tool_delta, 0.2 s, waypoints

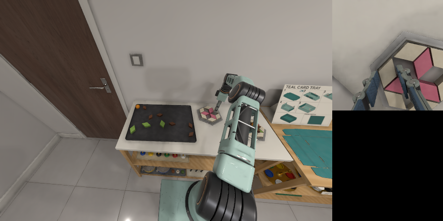R 424 669 646, 1 100 0, -52 1 -85, 39. Base. Camera 714, 0 73 68, 100 0 0

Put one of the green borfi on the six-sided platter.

R483510480500499499500 B500500500
